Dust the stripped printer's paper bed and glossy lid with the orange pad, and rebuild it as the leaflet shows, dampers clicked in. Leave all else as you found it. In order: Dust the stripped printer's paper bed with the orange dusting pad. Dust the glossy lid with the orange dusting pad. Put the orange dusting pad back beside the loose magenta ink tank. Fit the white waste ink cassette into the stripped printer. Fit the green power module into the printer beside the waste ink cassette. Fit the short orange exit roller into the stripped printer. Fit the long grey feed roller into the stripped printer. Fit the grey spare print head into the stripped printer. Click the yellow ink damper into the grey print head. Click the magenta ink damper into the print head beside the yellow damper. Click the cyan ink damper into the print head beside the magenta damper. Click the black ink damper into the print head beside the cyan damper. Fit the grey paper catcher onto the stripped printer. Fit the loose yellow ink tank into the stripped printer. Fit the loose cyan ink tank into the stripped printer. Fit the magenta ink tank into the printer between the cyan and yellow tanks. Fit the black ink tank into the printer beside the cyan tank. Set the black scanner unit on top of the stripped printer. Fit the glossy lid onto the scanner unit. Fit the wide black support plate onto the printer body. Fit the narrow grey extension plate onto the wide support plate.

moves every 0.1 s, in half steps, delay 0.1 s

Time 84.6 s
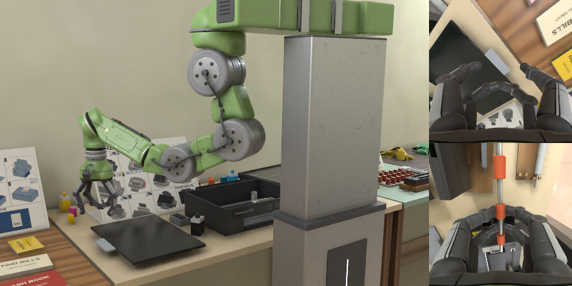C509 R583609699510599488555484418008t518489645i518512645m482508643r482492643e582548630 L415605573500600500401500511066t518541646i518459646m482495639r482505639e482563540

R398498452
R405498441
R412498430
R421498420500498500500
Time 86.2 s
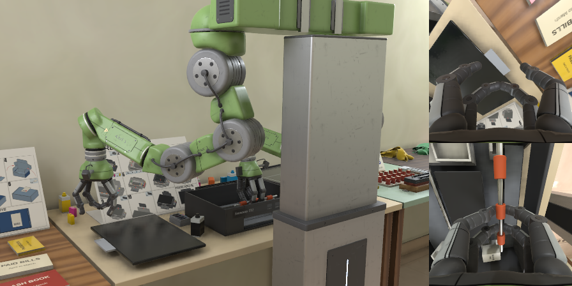C509 R533623645511599490558485420008t518489645i518512645m482508643r482492643e577563594 L415605573500600500401500511066t518541646i518459646m482495639r482505639e482563540

R502510498
hold
hold
hold
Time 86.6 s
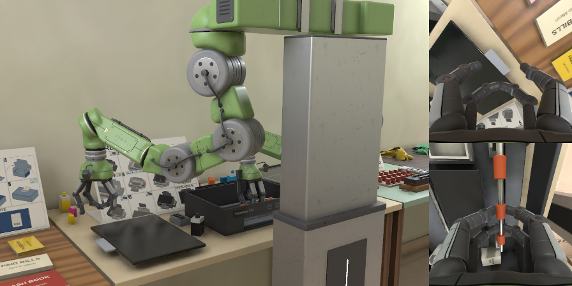C509 R533624645511599490558485420008t518489645i518512645m482508643r482492643e577564594 L415605573500600500401500511066t518541646i518459646m482495639r482505639e482563540

R502498500
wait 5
R502500500
hold
hold
hold
R502504500
R500510500
R500516500
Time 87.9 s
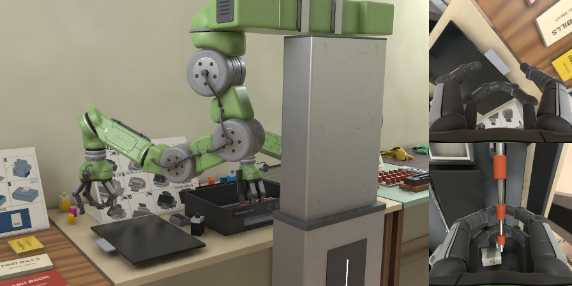C509 R533625646511599490558485420008t518489645i518512645m482508643r482492643e577564594 L415605573500600500401500511066t518541646i518459646m482495639r482505639e482563540

R500516500
R502514500
R502512498
R502508498
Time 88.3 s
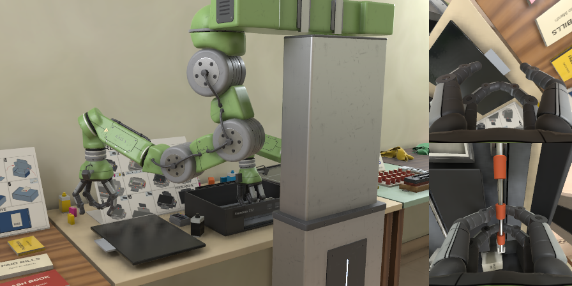C509 R533628646511599490558485420008t518489645i518512645m482508643r482492643e577565594 L415605573500600500401500511066t518541646i518459646m482495639r482505639e482563540

R502506498
hold
hold
Rt500515493i500479491m500484493r500517492
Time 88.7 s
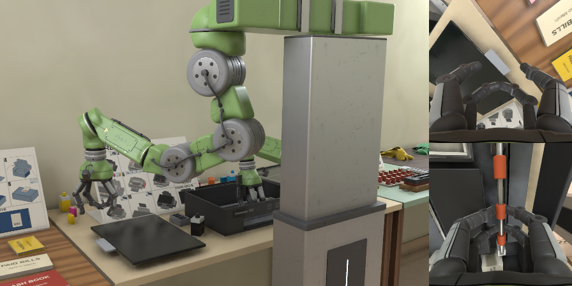C509 R533629646511599490558486420007t518489645i518512645m482508643r482493643e577566594 L415605573500600500401500511066t518541646i518459646m482495639r482505639e482563540

Rt500505498i500493498m500494498r500506498
R504502496t500499500i500501500m500501500r500499500
Rt500499500r500499500
Rt500499500i500501500m500501500r500499500
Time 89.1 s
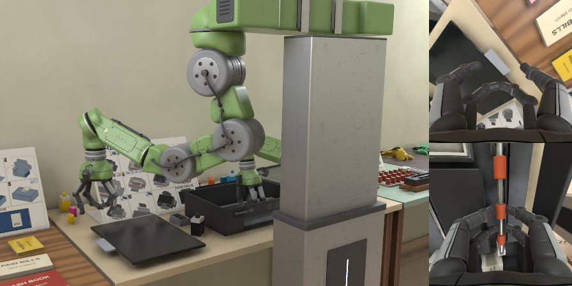C509 R533629646511599490558486420011t518487645i518514646m482510644r482491644e577566594 L415605573500600500401500511066t518541646i518459646m482495639r482505639e482563540

R502500498t500499500i500502500m500502500r500499500
hold
Ri500501500
hold
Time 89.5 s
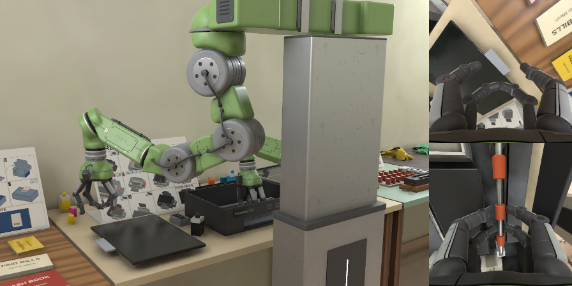C509 R533630645511599490558485420014t518486645i518516646m482511644r482490644e577566594 L415605573500600500401500511066t518541646i518459646m482495639r482505639e482563540

Rt500498500i500502500m500502500r500498500
Rt500495500i500504500m500506501r500493501
Rt500495501i500504501m500507502r500492502
Rt500496501i500504501m500507502r500492502
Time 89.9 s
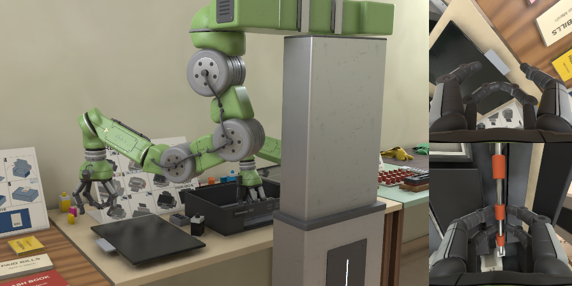C509 R533630645511599490558485420021t518482645i518519646m482516645r482486644e577566594 L415605573500600500401500511066t518541646i518459646m482495639r482505639e482563540

Rr500492502
Rt500497501m500503501r500492502
Rt500498501r500491503
Rr500490503
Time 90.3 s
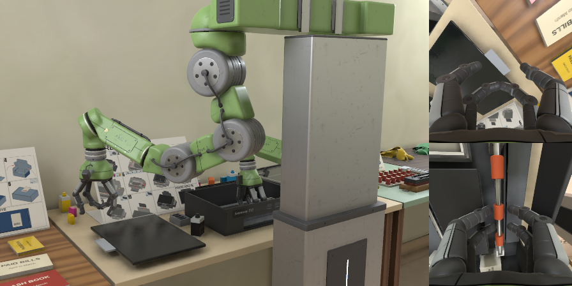C509 R533629645511599490558486420025t518480646i518521646m482520646r482484645e577566594 L415605573500600500401500511066t518541646i518459646m482495639r482505639e482563540

Rr500490503
Rr500489503
R500492502
R498480502r500488502
R498460504r500490502
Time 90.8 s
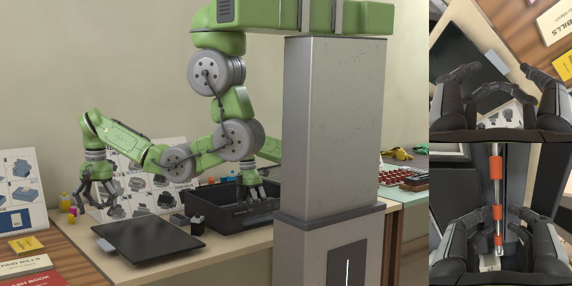C509 R533628645511599490558486420026t518479647i518521646m482521646r482478647e577565594 L415605573500600500401500511066t518541646i518459646m482495639r482505639e482563540

R498442504r500494501
R500444502r500503499
R502460498r500507498
R502478498
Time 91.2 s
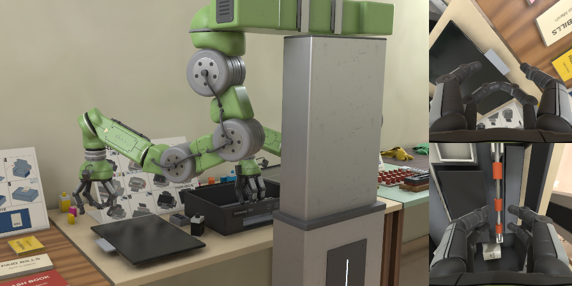C509 R532619646511599490558486420026t518479647i518521646m482521646r482472648e577562594 L415605573500600500401500511066t518541646i518459646m482495639r482505639e482563540

R502486498r500504499
hold
hold
hold
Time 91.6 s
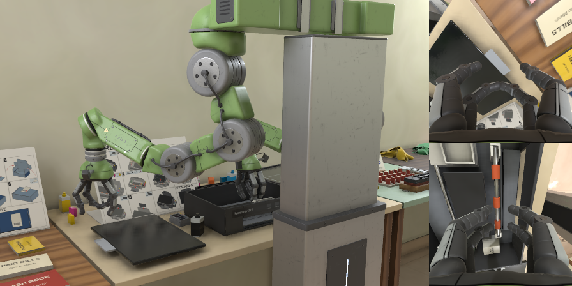C509 R532616646511599490558486420026t518479647i518521646m482521646r482478646e576560595 L415605573500600500401500511066t518541646i518459646m482495639r482505639e482563540

R502486500t500499500i500501500m500502500r500499500
R506472505t500496500i500504500m500504500r500497500
R520458524m500504500
R538454546500500502500
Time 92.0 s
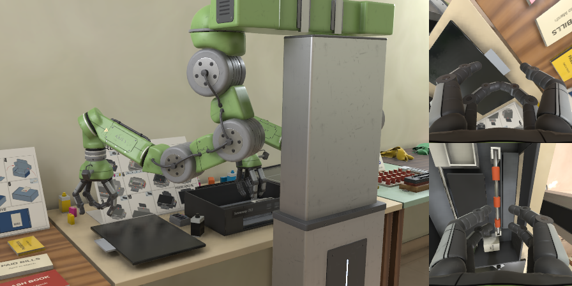C509 R534611648511599490558486420032t518475647i518524646m482524646r482476646e576557595 L415605573500600500401500511066t518541646i518459646m482495639r482505639e482563540

R554460567502502502500
R565472580502502502500
R570484589504502502500
R572492589
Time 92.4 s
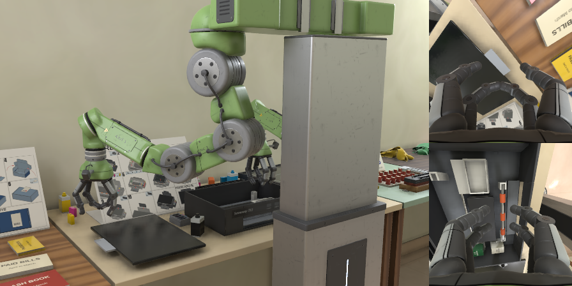C509 R546605663509599491557488419034t518475647i518525647m482525647r482475646e576553602 L415605573500600500401500511066t518541646i518459646m482495639r482505639e482563540

R574496587504500502500
R577498585504500502500
R581500580506502503500
R588500572
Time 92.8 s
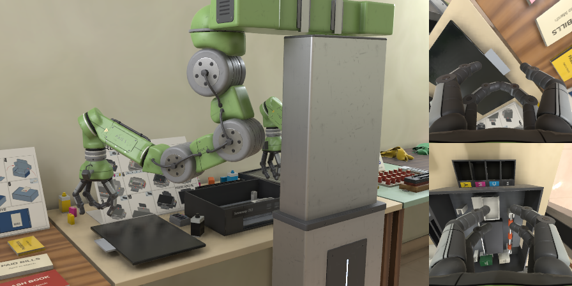C509 R561605681506600492556490418034t518475647i518525646m482525647r482475646e577552612 L415605573500600500401500511066t518541646i518459646m482495639r482505639e482563540

R595500563506500503500
R601500556
R604500544504502502500
R609498534504502502500
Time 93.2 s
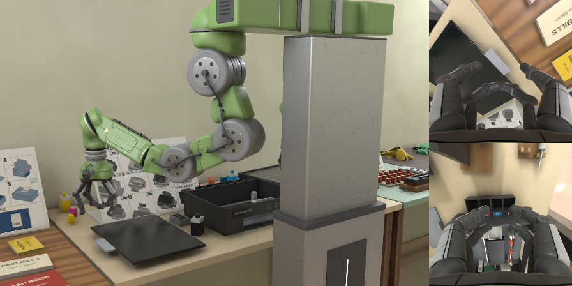C509 R581605693504600494556493418034t518475647i518525646m482525647r482475646e582551620 L415605573500600500401500511066t518541646i518459646m482495639r482505639e482563540

R612500522506502503500
R613500512
R614500502504500500500
R615500496504500500500
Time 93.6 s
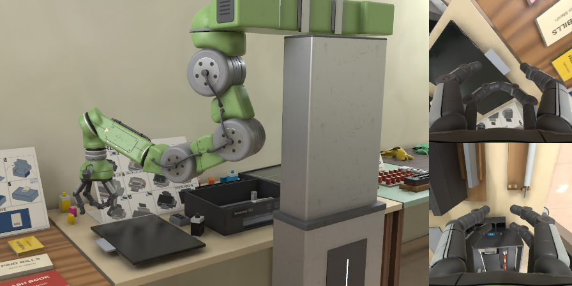C509 R601605696503600496556496417034t518475647i518525646m482525647r482475646e588551622 L415605573500600500401500511066t518541646i518459646m482495639r482505639e482563540

R613504494504502502500
R611512492
R609528494502502500500
R599542493504500500500
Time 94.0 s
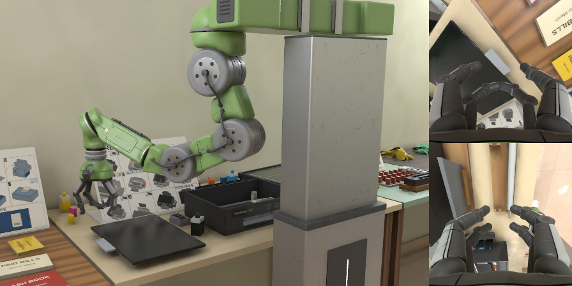C509 R624607695501600498555498416034t518475647i518525646m482525647r482475646e596550624 L415605573500600500401500511066t518541646i518459646m482495639r482505639e482563540

R571554494
R543558496502500500500
R518546498
R504530496
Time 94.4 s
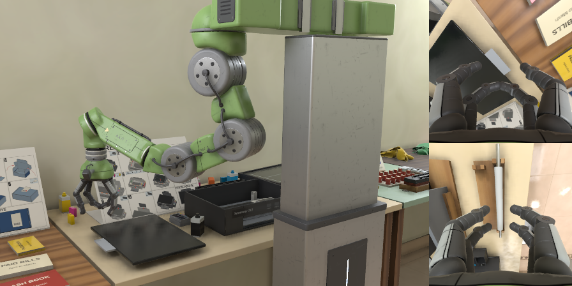C509 R638618695499600499555500416034t518475647i518525647m482525647r482475646e603554626 L415605573500600500401500511066t518541646i518459646m482495639r482505639e482563540

R500516498
R498510498
hold
hold
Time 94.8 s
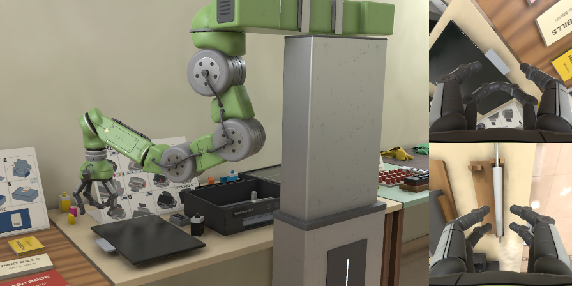C509 R638622695500600500555500416034t518475647i518525647m482525647r482475646e604556626 L415605573500600500401500511066t518541646i518459646m482495639r482505639e482563540

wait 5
R498498496
hold
hold
hold
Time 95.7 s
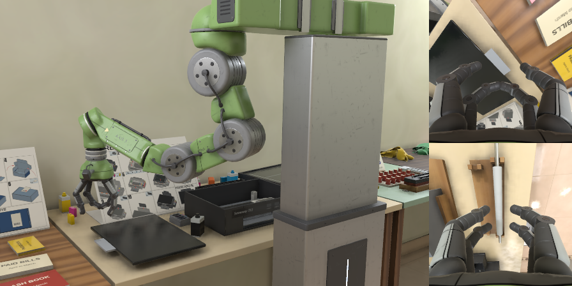C509 R637622694500600500555500416034t518475647i518525647m482525647r482475646e603556626 L415605573500600500401500511066t518541646i518459646m482495639r482505639e482563540

R498510500
R498526500
R496546502
R496554502
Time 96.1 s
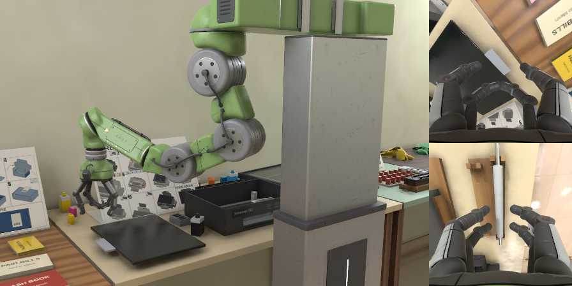C509 R637625695500600499555500416034t518475647i518525647m482525647r482475646e603557626 L415605573500600500401500511066t518541646i518459646m482495639r482505639e482563540

R496548500
R500532500502502500500
R500518498
R500508498
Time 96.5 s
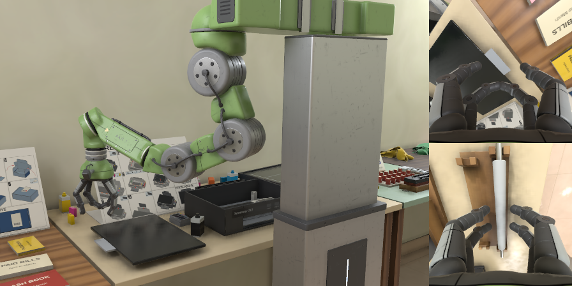C509 R637635695500600500554500416034t518475647i518525647m482525647r482475646e604560627 L415605573500600500401500511066t518541646i518459646m482495639r482505639e482563540

R500502498
hold
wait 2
Rt500506500i500495500m500495500r500505500
Rt500512500i500489500m500489500r500511500
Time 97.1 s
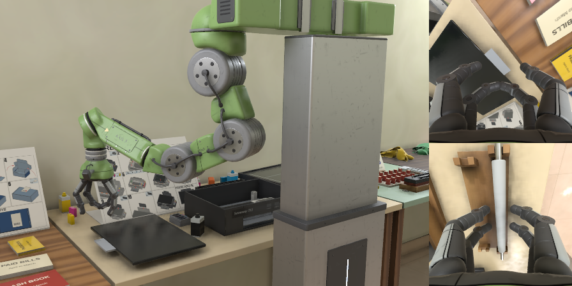C509 R637635695500600500554500416032t518476647i518524646m482524647r482476646e604560627 L415605573500600500401500511066t518541646i518459646m482495639r482505639e482563540

Rt500512500i500488500m500488500r500512500
Rt500504499i500496499m500496499r500504499
Rt500510496i500486495m500486495r500514495
Rt500518491i500475488m500476488r500524488
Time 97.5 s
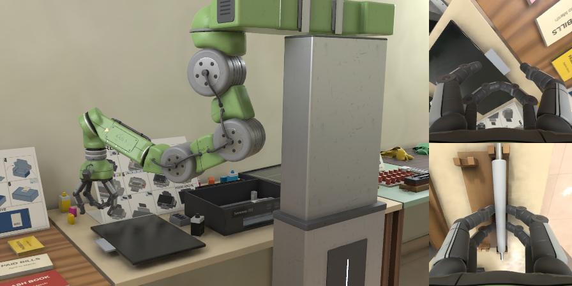C509 R637635695500600500554500416014t518486646i518515646m482515646r482485646e604560627 L415605573500600500401500511066t518541646i518459646m482495639r482505639e482563540

Rt500522489i500469484m500470484r500530484
Ri500471484
R500492498r500528485
R498482498
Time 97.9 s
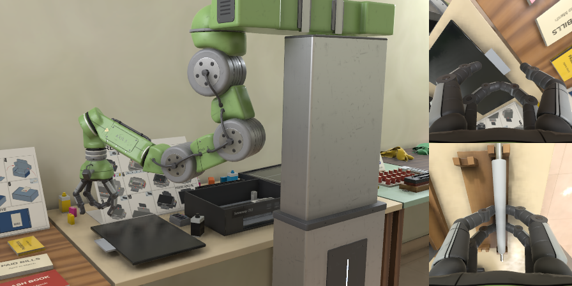C509 R637635695500600500554500416010t518487646i518513646m482514645r482487645e604560627 L415605573500600500401500511066t518541646i518459646m482495639r482505639e482563540

R498468496500498500500
R498458496
R500458496
R500466498
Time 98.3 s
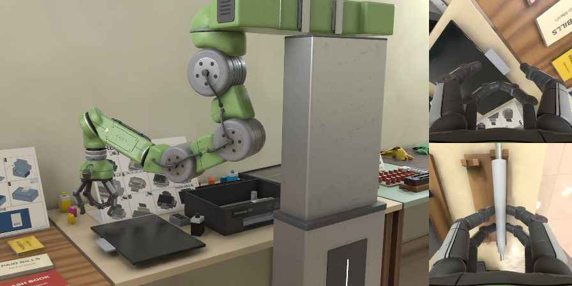C509 R637629695500600500555500416010t518487646i518513646m482514645r482487645e603559626 L415605573500600500401500511066t518541646i518459646m482495639r482505639e482563540

R500478498
R500488498
R500492498
hold
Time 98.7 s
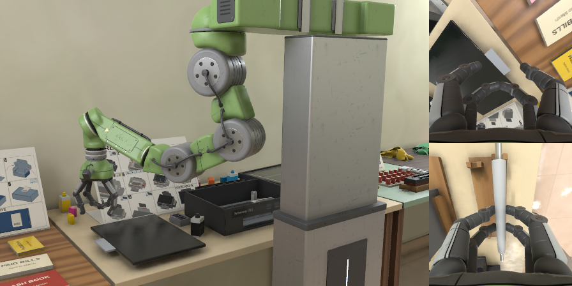C509 R637625695500600500555500416010t518487646i518513646m482514645r482487645e603557626 L415605573500600500401500511066t518541646i518459646m482495639r482505639e482563540

hold
hold
R500486498
R498470498
R494442497
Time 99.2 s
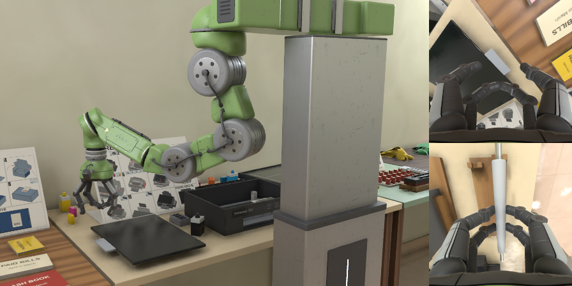C509 R637623695500600500555500416010t518487646i518513646m482514645r482487645e603557626 L415605573500600500401500511066t518541646i518459646m482495639r482505639e482563540

R486420499502500500500
R468406501
R446408501504500502500
R423422505506500505500
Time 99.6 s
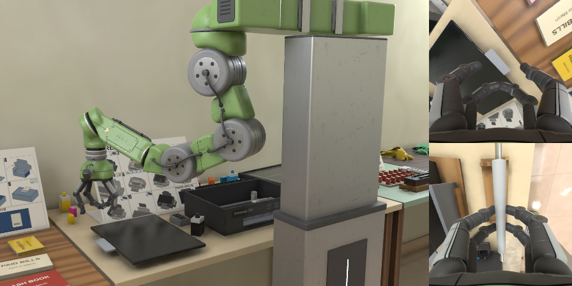C509 R631606696499600502555502416010t518487646i518513646m482514645r482487645e600551624 L415605573500600500401500511066t518541646i518459646m482495639r482505639e482563540

R405442507505498507500
R393464508505498507500
R389480508507500507500
R389492508507500507500
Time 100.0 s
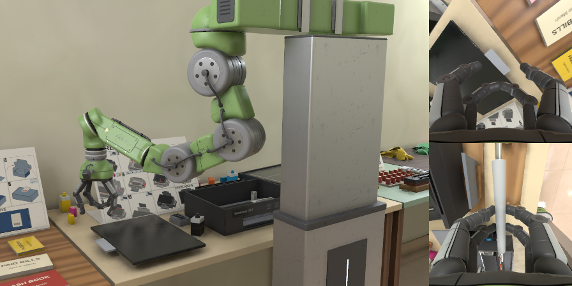C509 R610598698496600507555508417010t518487646i518513646m482514645r482487645e593551621 L415605573500600500401500511066t518541646i518459646m482495639r482505639e482563540

R389496506507498507500
R387498502509498507500
R388498496509500507500
R388498492509500507500
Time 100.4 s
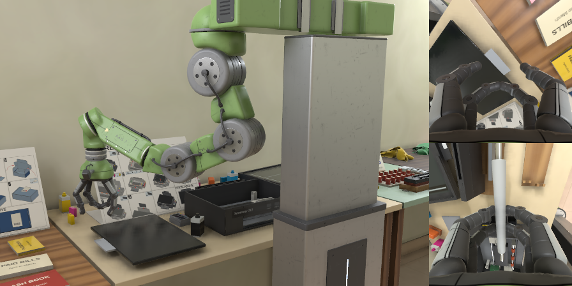C509 R587598699492599513555515418010t518487646i518513646m482514645r482487645e586555617 L415605573500600500401500511066t518541646i518459646m482495639r482505639e482563540

R389498488507498507500
R389498482507498507500
R390498476507498507500
R392498472509500509500
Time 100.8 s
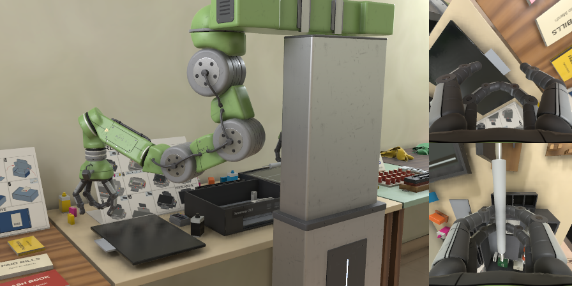C509 R567597697489598517555521419010t518487646i518513646m482514645r482487645e582558613 L415605573500600500401500511066t518541646i518459646m482495639r482505639e482563540

R393500466509500507500
R395498462509500507500
R395500460507498507500
R397506458507498507500
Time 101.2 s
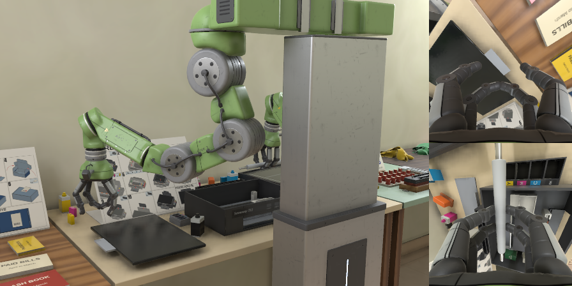C509 R542598690485596524554529421010t518487646i518513646m482514645r482487645e577563606 L415605573500600500401500511066t518541646i518459646m482495639r482505639e482563540

R399514459507498507500
R407530459507498507500
R417546464507500507500
R434564472506500505500
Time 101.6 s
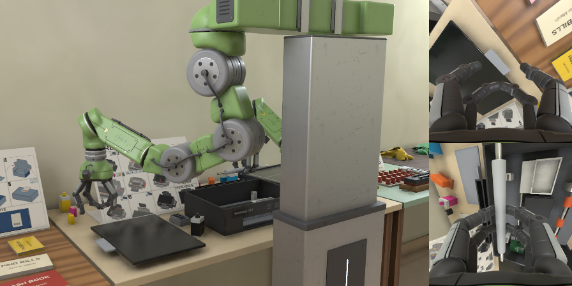C509 R524602683481594528554534423010t518487646i518513645m482514645r482487645e574566603 L415605573500600500401500511066t518541646i518459646m482495639r482505639e482563540

R452576479504500504500
R471578487
R487570493
R498548498502498502500
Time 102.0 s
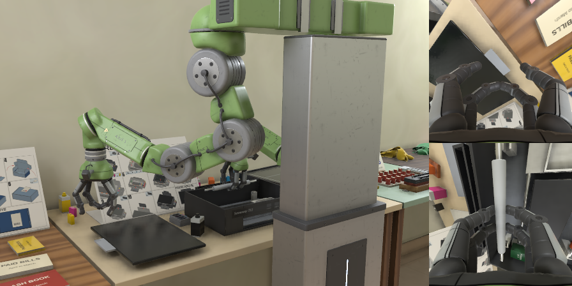C509 R514619679480593530553537424010t518487646i518513645m482514645r482487645e573573600 L415605573500600500401500511066t518541646i518459646m482495639r482505639e482563540

R504532498
R504516498
R504508498
R502502500
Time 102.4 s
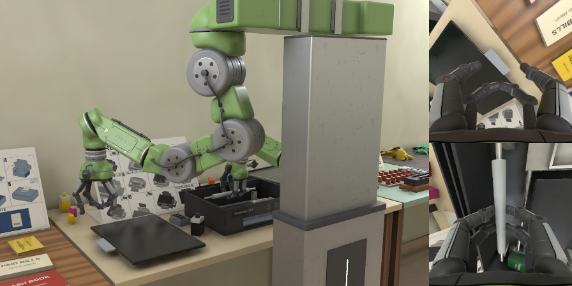C509 R514624679479593531554537424010t518487646i518513645m482514645r482487645e574574599 L415605573500600500401500511066t518541646i518459646m482495639r482505639e482563540

hold
hold
hold
hold
R502498498
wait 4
R504498500
hold
